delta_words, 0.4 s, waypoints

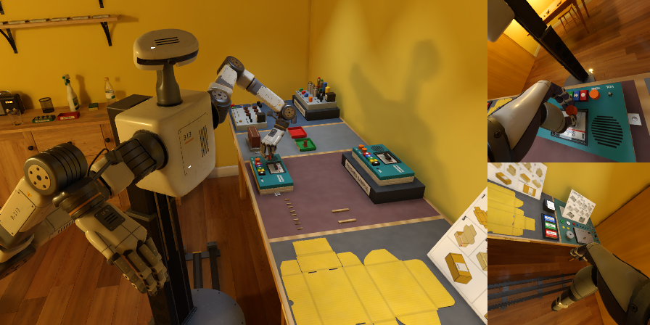R -218 469 474, 0 100 0, 90 0 -44, 96, tips 15 -12 123, 21 106 124, 4 106 125, -13 107 122, -28 104 102. L 81 797 1502, 1 100 0, 78 0 62, 14, tips 15 -33 124, 24 -63 125, 6 -61 125, -10 -43 56, -22 -42 51. Base. Camera 891, -2 48 88, 100 5 0

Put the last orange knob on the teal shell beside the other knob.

R right 0t500500500 L left 54 down 3 away 64 tipleft 1 close 14t502483494i498510497m500509496r500500500l500500500 B500500500
